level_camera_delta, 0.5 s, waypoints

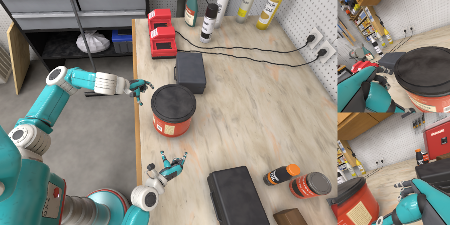R 44 585 205, 3 29 96, 100 0 -4, 47, tips 10 -8 81, 10 69 82, 4 29 49, -7 26 44, -14 26 39. L -54 540 402, 47 87 -15, -49 12 -86, 46, tips 10 7 80, 10 -69 80, 4 -28 49, -6 -27 43, -14 -26 39. Camera 714, 4 85 52, 100 -4 0

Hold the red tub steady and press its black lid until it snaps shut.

R500500500500500500499t500500501i500500500m501500500r500500500l500500500 L497556500484470477499t500500501i500500500m500500500l500500499
